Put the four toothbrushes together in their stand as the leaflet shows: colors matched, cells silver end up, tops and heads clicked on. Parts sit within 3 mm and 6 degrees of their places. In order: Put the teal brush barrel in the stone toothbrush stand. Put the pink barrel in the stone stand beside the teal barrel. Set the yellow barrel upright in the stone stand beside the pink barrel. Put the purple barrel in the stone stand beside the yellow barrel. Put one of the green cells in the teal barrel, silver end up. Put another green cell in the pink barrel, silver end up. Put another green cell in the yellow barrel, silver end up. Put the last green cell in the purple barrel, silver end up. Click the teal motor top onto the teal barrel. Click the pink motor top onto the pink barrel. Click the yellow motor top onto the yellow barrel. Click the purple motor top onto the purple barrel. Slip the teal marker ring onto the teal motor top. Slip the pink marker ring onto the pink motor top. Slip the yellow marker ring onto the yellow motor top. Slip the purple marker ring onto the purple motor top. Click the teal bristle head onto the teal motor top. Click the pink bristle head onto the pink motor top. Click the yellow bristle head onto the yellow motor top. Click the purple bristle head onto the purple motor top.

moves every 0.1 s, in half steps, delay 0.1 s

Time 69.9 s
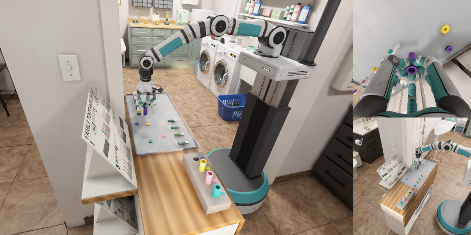C531 R465637505500600500401500485018t500484646i514495646m510513647r489515646l483494646e553526529

R504484498500498500500l520508487
R515472481500496500500
R530466460500494500500i480507487
R546470435500490500500
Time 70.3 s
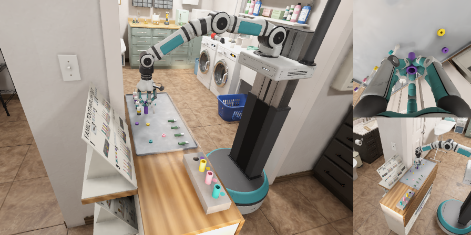C531 R467633502500600500402500483018t500485646i514495646m510513647r489515646l483494646e553523529

R557480418500486500500
R561486412500482500500
R561488414500480498500
R561488414500480498500
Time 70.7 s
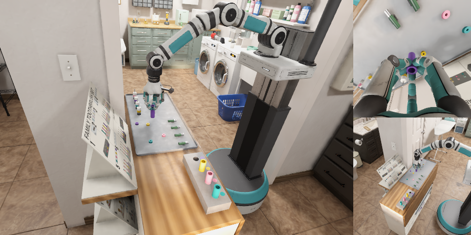C531 R480629484500600500404500471018t500485646i514495646m510513647r489515646l483494646e559512520

R561488414500478500500
R559486414500478500500m485482485r513480486l520509487
R559486414500478498500
R559488414498476498500
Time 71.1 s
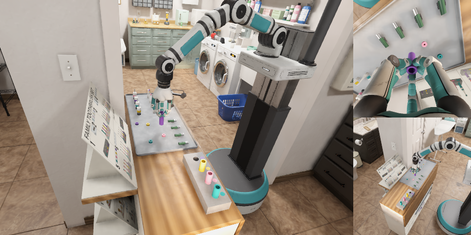C531 R493627465500600501410500456018t500485646i514495646m510513647r489515646l483494646e565507510

R559488414498476500500
R561486414500476500500
R561488414500476500500
R559488416498478500500
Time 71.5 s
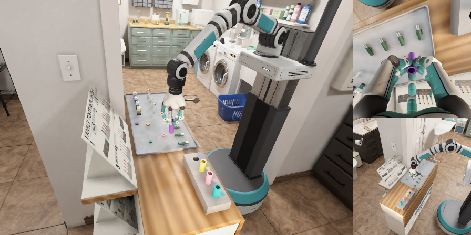C531 R507624445500600501420500440018t500485646i514495646m510513647r489515646l483494646e572506501

R559488416498478498500
R559486414500480498500
R561488414500482500500
R561488414500482500500
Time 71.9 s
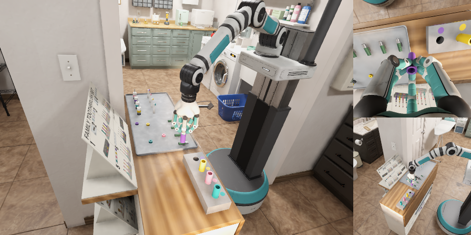C531 R520622426500600501431501428018t500485646i514495646m510513647r489515646l483494646e579508492

R557492418498484500500
R546508435498488500500
R533524456500492500500
R517524477
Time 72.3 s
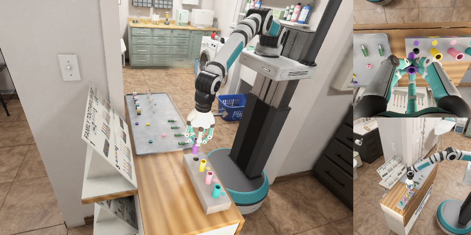C531 R532624409500600501439501420018t500485646i514495646m510513647r489515646l483494646e587517483

R506514496
hold
R502498504498500500500t500514492i481507487m484482485r514480485l520510487
hold
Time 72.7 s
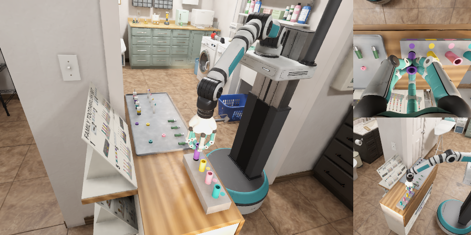C531 R533626408500600501440501420018t500485646i514495646m510513647r489515646l483494646e587518482

hold
hold
hold
R500496504
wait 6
R502500504
R502502504
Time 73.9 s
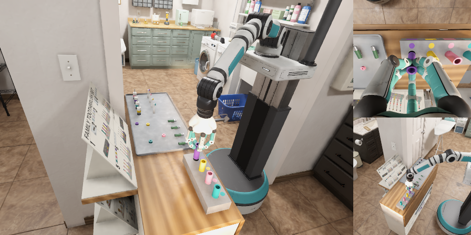C531 R533626408500600500440500420018t500485646i514495646m509514647r489515646l483494646e587518482

R502504502
R502506502t499514492i482507488m486481485l520511486
R502510504
R502510504
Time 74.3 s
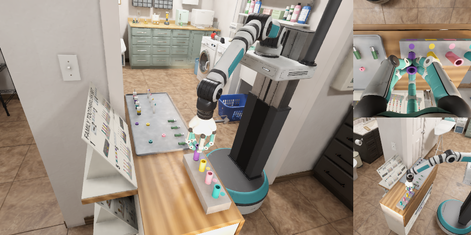C531 R533628408500600500440500420018t500485646i514495646m510514647r489515646l483495646e587519482

R502508504
R500508502
R500508502
R502508504
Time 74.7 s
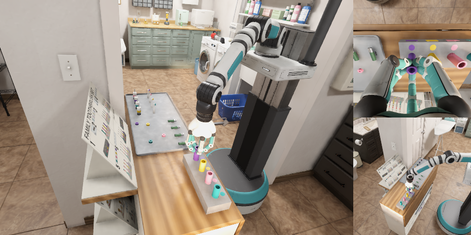C531 R533631408500600500440500420018t500485646i514495646m510513647r489515646l483495646e586521482

R502508504t499513492m484482485r513479484
R502508504
R502508504
R502508502t499513493r514479484l520510487
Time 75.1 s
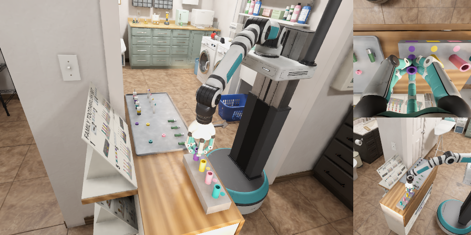C531 R533633408500600500440500420018t500485646i514495646m510514647r489515646l483495646e586523482

R500508502
R502506504
hold
hold
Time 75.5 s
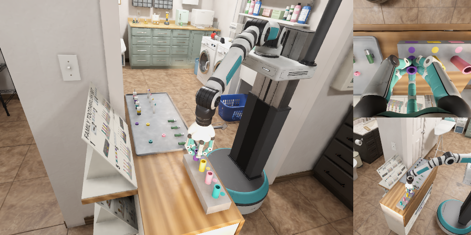C531 R533635408500600500440500420018t500484646i514495646m510514647r489515646l482495646e586525481

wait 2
Rt499510495i487506492m488486490r511484489l516508491
Rt500504498i495502498m496495497r504494497l506503497
Rt500499500i501500500m500501500r500501500l499500500
hold
R500500502t500499500m500500499r500500499
Ri500500499m500500499r500500499l499500499
Rt500497500i503499500m502502500r498502500l497499500
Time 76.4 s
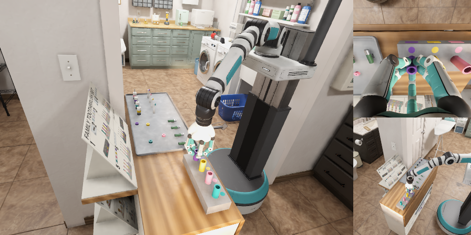C531 R533635408500600500440500420022t500482646i516495646m511515647r488516646l481494646e586525481

Rt500492500i509497500m505506500r496506500l493498500
Rt500490500i511496500m506508500r494507500l491497500
Rt500493500i508498500m504505500r497505500l495498500
Rt500497500i504499500r499501500
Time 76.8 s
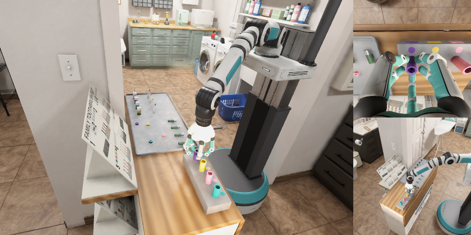C531 R533635408500600500440500420036t500474646i524492646m515521646r484522646l474492646e586525481

Rl501500500
R502496504
R502494504
R502488502l501500501
R502474502
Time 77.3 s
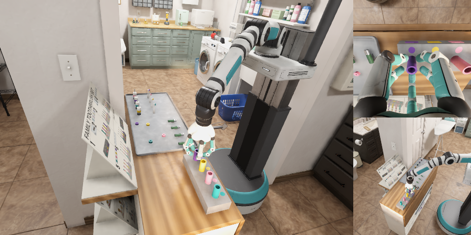C531 R533635408500600500440500420038t500473647i526492646m516522647r484522646l474491646e586524481

R500460506
R499454512
R497458518
R497472516
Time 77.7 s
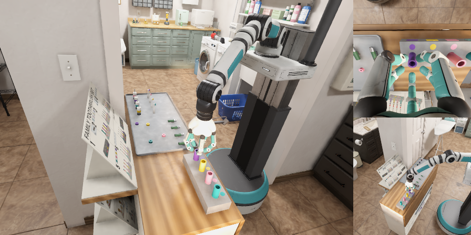C531 R533628408500600500440500420038t500473647i526492646m516522647r484522646l474491647e586518482

R499486512
hold
hold
hold
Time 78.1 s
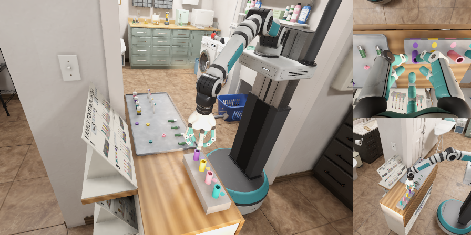C531 R532624411500600500440500420038t500473647i526492646m516522647r484522646l475491647e586514484

Rt500497501i504499502m502503501r498503502l495499501
Rt500482505i522493506m511515505r490515505l477493506
Rt500461505i548484504m523532505r476533505l441481500
Rt500449501i568478491m529540501r469543501l424475485
Rt500456495i559481484m527538495r473537496l436479478
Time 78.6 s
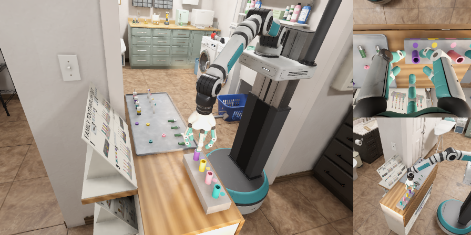C531 R532624411500600500440500420071t500455651i545485652m525535651r475535651l453485653e586514484

Rt500473494i538488483r483523494
Ri516495490
Ri512496491l494498495
Ri509497493
